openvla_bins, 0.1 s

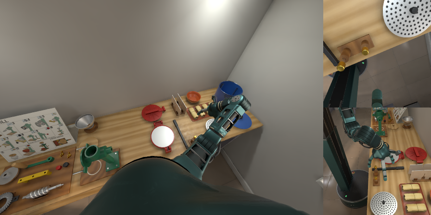R 327 78 716, 11 55 83, 83 42 -38, 148, tips 0 -84 153, 73 42 153, -73 42 153. Base. Camera 823, 0 -62 -79

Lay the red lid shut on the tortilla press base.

129 128 128 128 128 128 255 128 128 128 128 128 128 128 128 128 148 128 131
